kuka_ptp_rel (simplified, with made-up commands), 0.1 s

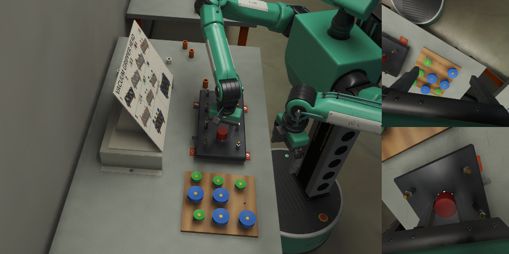R joints 109 3 -111 97 -72 69 28, 493 94 71, -1 0 -100, 85 -53 0, 41. L joints -8 120 24 120 123 -87 38, 425 381 264, 0 0 -100, 0 100 0, 110. Torso joints 581. Base. Camera 945 1016 1151, -23 -65 -72, -96 28 5

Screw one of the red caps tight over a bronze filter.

R: PTP_REL {A1 0.82, A2 -0.30, A3 -0.91, A4 0.06, A5 0.87, A6 -1.01, A7 10.80}
R: GRIP(32.4)
